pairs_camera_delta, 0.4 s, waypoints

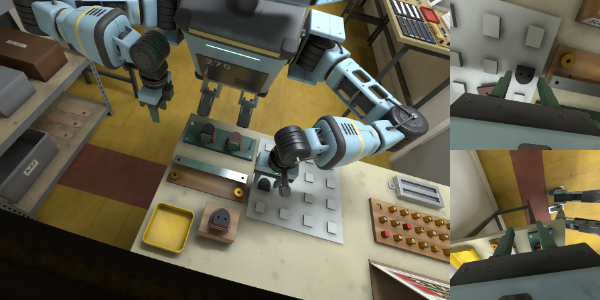R -201 -116 683, -15 52 84, 23 -81 55, 46. L 128 98 696, -13 52 84, -96 -27 2, 53. Base. Camera 650, 15 -53 -84

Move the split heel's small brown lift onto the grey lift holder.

R: position x=+0 y=+0 z=+0 | L: position x=-28 y=-75 z=-18 rotation rx=+0.0 ry=+0.1 rz=+0.0
